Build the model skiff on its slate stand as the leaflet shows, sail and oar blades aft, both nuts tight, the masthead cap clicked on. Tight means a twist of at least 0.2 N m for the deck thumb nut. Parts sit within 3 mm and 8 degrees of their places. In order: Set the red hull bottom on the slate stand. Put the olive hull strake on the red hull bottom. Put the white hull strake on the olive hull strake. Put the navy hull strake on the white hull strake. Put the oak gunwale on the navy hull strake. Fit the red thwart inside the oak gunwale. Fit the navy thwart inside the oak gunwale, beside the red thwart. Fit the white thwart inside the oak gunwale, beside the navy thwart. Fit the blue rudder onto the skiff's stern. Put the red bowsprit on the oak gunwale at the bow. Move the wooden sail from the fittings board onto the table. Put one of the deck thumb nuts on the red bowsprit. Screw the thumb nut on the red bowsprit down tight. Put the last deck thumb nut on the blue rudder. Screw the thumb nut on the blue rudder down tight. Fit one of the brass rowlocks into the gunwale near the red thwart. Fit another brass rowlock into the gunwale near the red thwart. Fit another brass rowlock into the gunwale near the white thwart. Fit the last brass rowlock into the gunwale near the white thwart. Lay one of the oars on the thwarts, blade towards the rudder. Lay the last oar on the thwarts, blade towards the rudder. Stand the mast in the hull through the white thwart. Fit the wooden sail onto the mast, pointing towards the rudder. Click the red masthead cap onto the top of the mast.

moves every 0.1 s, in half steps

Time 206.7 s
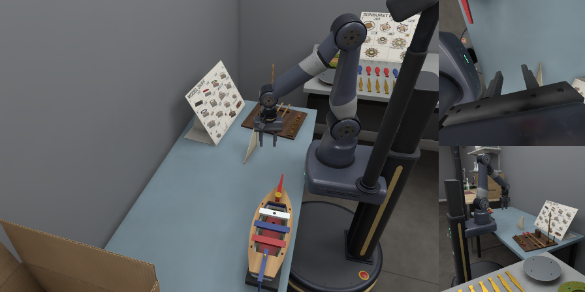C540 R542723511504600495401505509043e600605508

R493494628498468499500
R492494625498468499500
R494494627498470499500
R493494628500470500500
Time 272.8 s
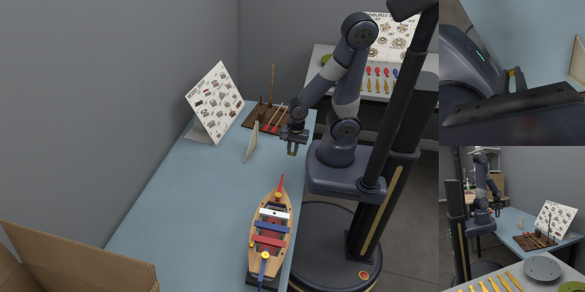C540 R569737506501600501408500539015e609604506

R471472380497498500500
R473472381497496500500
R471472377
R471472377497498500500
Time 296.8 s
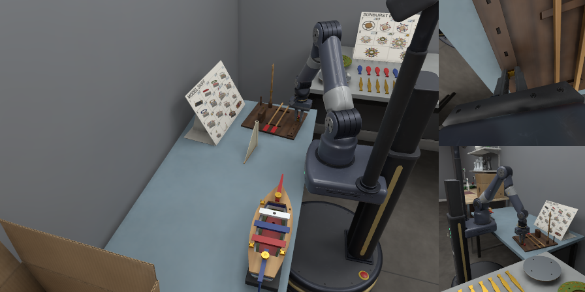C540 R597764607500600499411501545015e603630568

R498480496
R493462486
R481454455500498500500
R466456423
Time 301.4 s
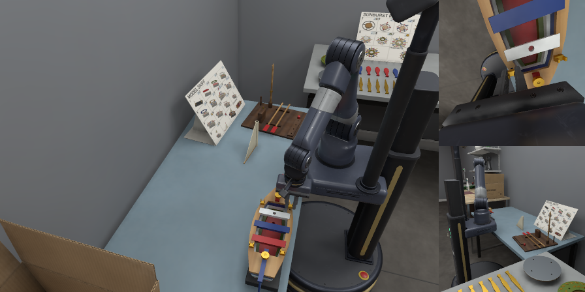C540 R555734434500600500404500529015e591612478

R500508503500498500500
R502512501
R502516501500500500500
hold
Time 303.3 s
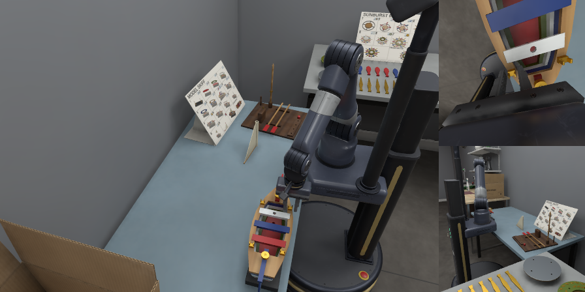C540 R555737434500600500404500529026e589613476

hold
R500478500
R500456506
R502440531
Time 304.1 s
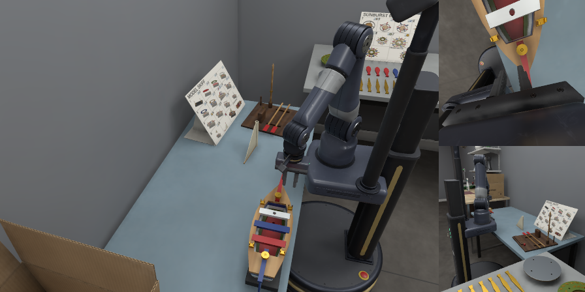C540 R556725456500600499405501531026e600606493

R508520626503504500500
R508522626503504500500
R508522626
R509520627502502501500
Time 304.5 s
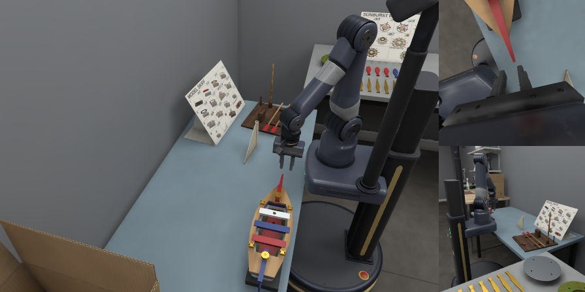C540 R558730482501600499406501533026e606605502

R508520626502504501500
R508522626503504500500
R508522626503504500500
R507522627
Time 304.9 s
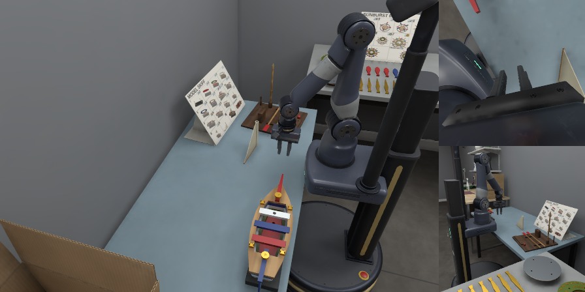C540 R560734509501600499407501536026e606604506

R508520628503504500500
R508520626
R508522626503502500500
R506522624503504500500
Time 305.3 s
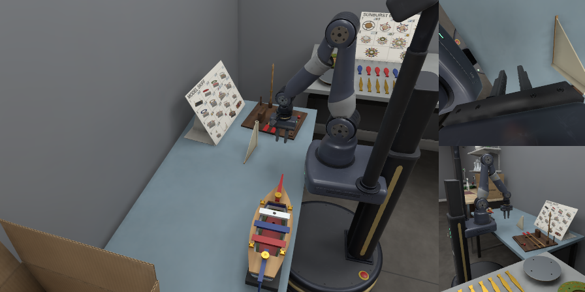C540 R562739536501600498408501538026e598606514

R508522628503504500500
R508520626503502500500
R508522628503504500500
R508522626
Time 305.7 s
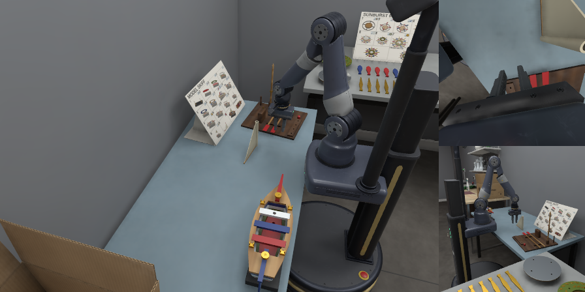C540 R563743563500600498409501541026e592610530

R507522627503502500500
R508522626503504500500
R507522627
R507522627501504498500
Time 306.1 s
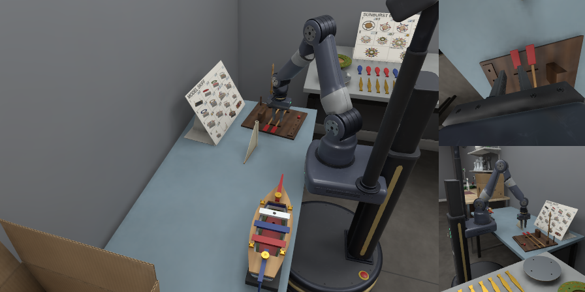C540 R565748590500600499410501543026e589618547

R506522624
R509522618503502500500
R508520610503504500500
R505516586
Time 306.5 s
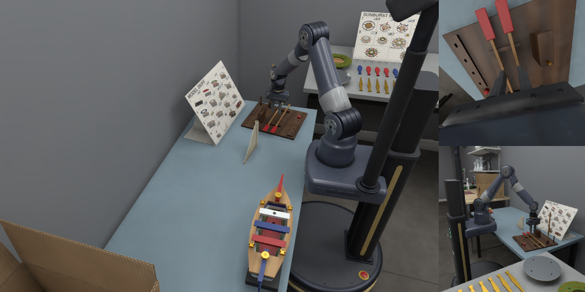C540 R567752614500600499411501545026e589628563

R503514558
R502510531
R501506514
hold
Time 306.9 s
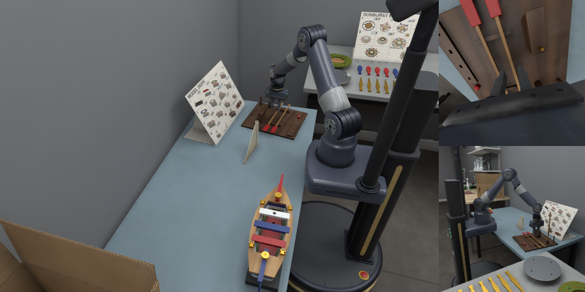C540 R567755620501600499411501545026e589633568

hold
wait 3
R500498497
hold
hold
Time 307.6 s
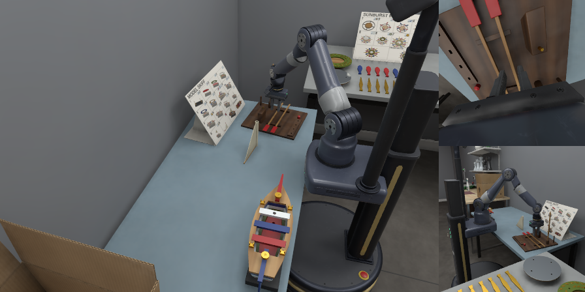C540 R567754620501600500411501545026e589633568

hold
R500518500499502502500
R498536499
R500540500
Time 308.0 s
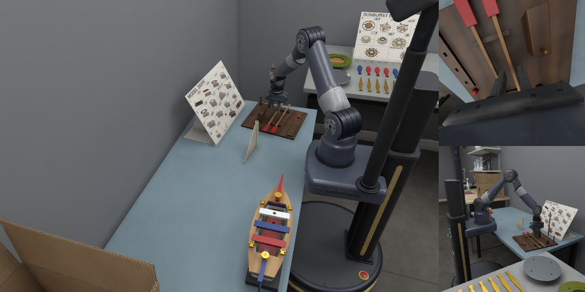C540 R567760620500600499411501546026e588635570

R501536498
R501522498
hold
hold
R501498498500500500474
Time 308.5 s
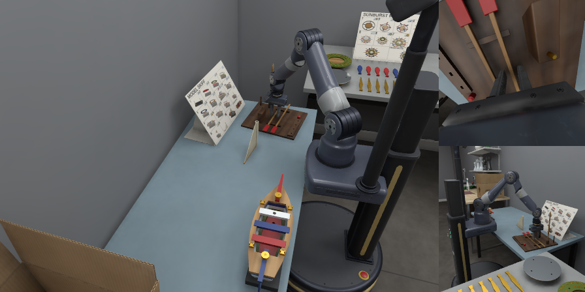C540 R567764620500600499411500546026e587638572

hold
hold
hold
hold
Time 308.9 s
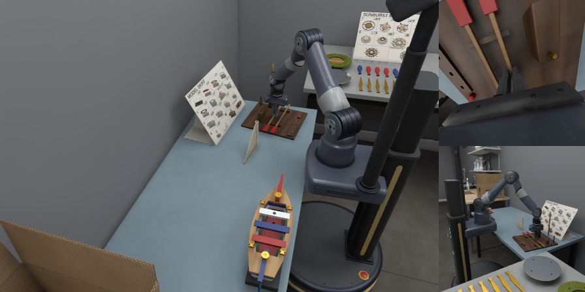C540 R567763620500600499411501546007e587638572

hold
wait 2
R498480496
R498458487
R497442458
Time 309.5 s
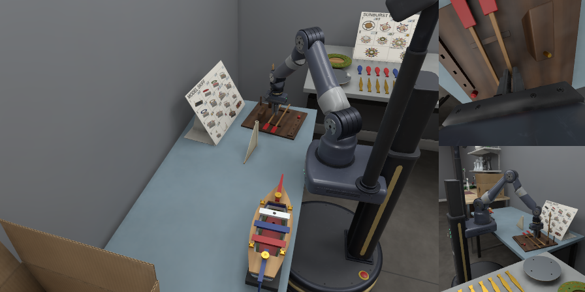C540 R566759619500600499411500546007e588635569

R495438427500498500500
R491450400500496500500
R490466383500496500500
R489474375
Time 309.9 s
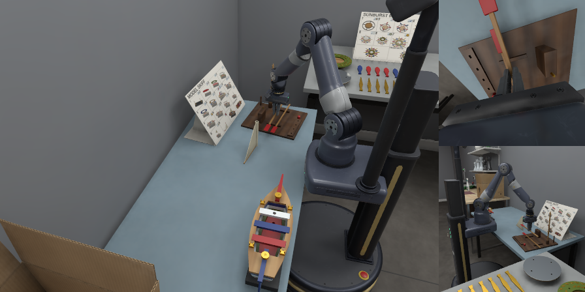C540 R565749599500600500410500544007e589622554

R491476376498498499500
R489476375497496500500
R486476375499496502500
R486476375
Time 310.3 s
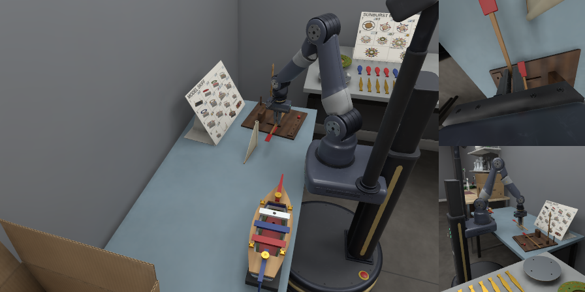C540 R562743572500600500409500542007e590613537

R486476375497498500500
R484476375497496500500
R481478378
R481478378497496500500
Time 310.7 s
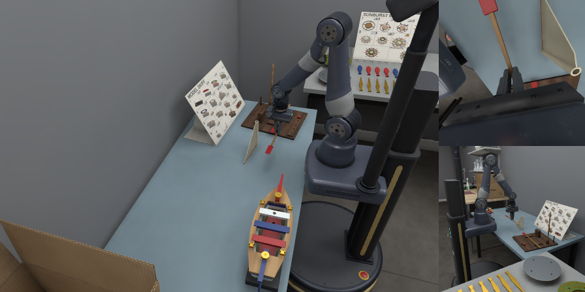C540 R559738545500600500409500540007e595607520

R481476378497496500500
R478476378
R477476377497498500500
R474476377497496500500
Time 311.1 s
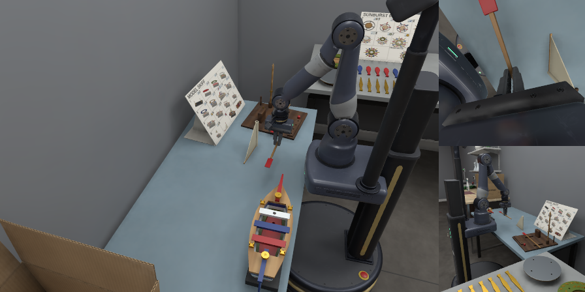C540 R554733519501600500408500538007e602605509

R472476379497496500500
R471476380497496500500
R469476376
R467478379497498500500
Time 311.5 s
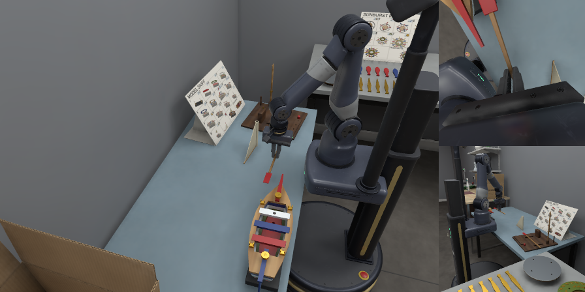C540 R549728493500600501407500536007e602605504

R464476376497496500500
R463476381
R461476382497498500500
R458476380497498500500
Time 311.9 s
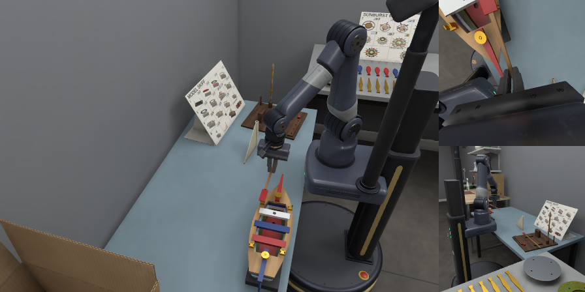C540 R541723467500600500406500534007e596607496

R458476380498496499500
R458476380
R458478380497496500500
R459480383
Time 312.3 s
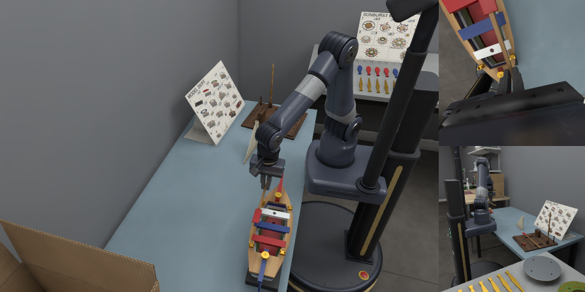C540 R532718441501600500405500531007e587611484

R460486387499498502500
R466512399500498500500
R471538417
R480552446497498500500
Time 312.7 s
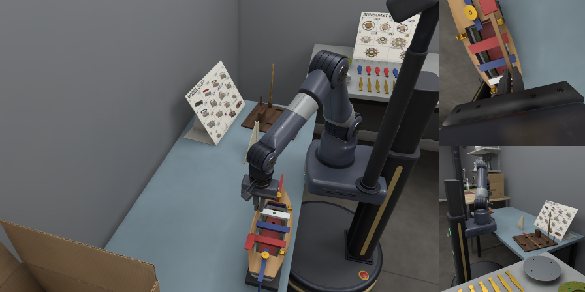C540 R524721418501600501405501530007e577620470

R491552474
R497538492
R500522500
hold
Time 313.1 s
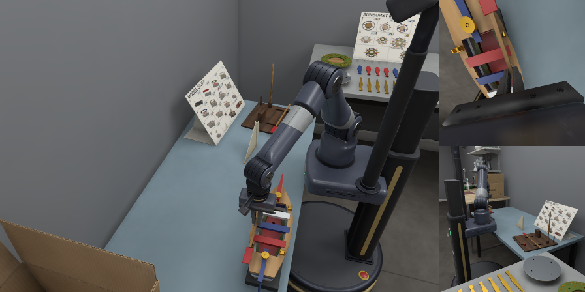C540 R523729414500600500404501529007e574625466

hold
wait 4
R502498504
hold
hold
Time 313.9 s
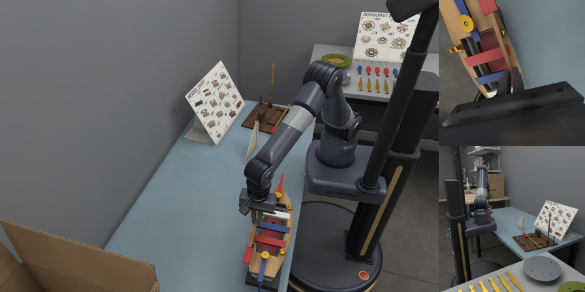C540 R523729415500600499404501529007e574624466

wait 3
R502500501
hold
hold
R502504501
R502510501
R499510502502500501500
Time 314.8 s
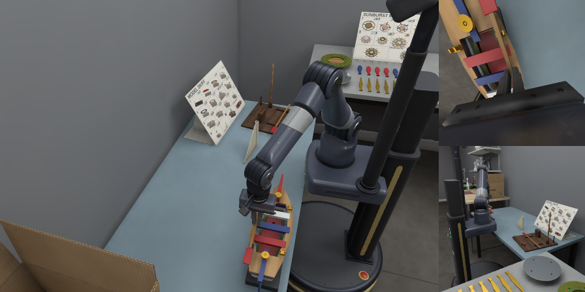C540 R523731415500600499404501529007e573625465

R500508503
R502510501
R502512501
hold
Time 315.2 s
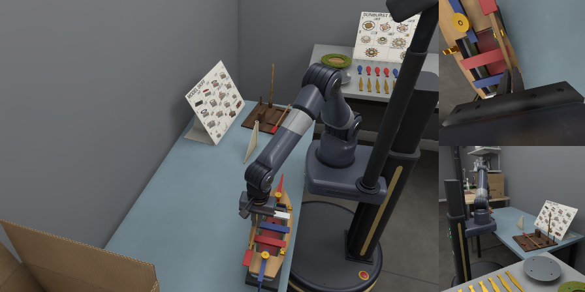C540 R523733415500600500404500529007e572626464

hold
hold
R502504501
R502508501
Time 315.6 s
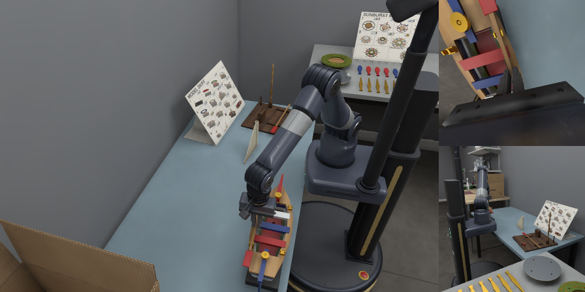C540 R523734415500600500404500529007e572626464

R502506501
hold
hold
R500500503500500500519
hold
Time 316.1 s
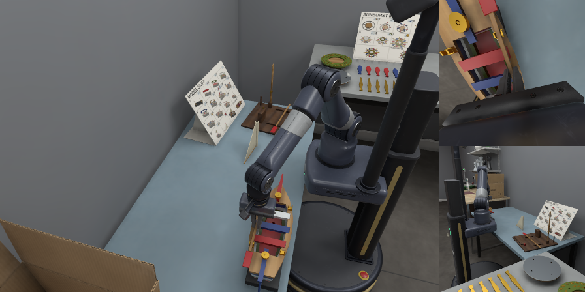C540 R523735415500600500404500529007e572626464

hold
hold
hold
hold
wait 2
